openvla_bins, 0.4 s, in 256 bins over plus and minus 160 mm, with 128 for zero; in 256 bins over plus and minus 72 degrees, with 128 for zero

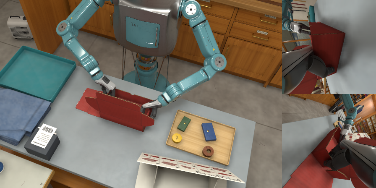R -178 16 1553, -11 75 65, 94 29 -18, 0, tips 15 39 124, 21 51 126, 3 51 124. L 25 147 1492, -24 96 15, 95 26 -19, 4, tips 15 -37 123, 20 -56 124, 4 -56 125. Base. Camera 1337, 3 -57 -82

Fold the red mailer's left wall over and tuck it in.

135 131 126 127 128 127 0 128 128 128 128 128 128 128 128 128 136 130 127 128 127 127 0 128 128 128 128 128 128 128 128 128 128 128 128
